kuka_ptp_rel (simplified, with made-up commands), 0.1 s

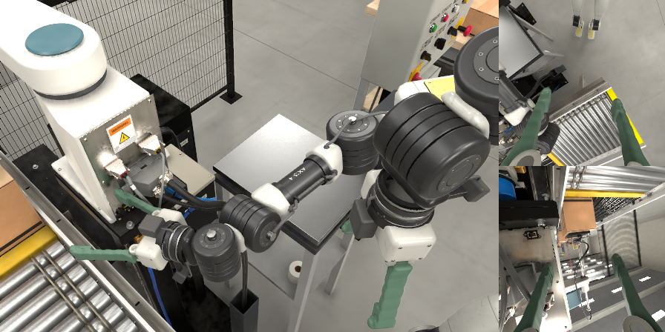R joints 100 3 -81 47 3 -70 84, 940 -170 1235, 87 -44 -21, 45 89 0, 121. L joints 164 -4 -117 74 -80 59 159, 515 32 1372, 0 0 -100, 0 100 0, 124. Torso joints 520. Camera 702 271 1887, -6 -65 -76, -100 9 1

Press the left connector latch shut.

R: PTP_REL {A1 0.05, A2 -0.05, A3 -0.14, A4 0.80, A5 0.21, A6 -1.62, A7 -0.03}
R: GRIP(124.0)
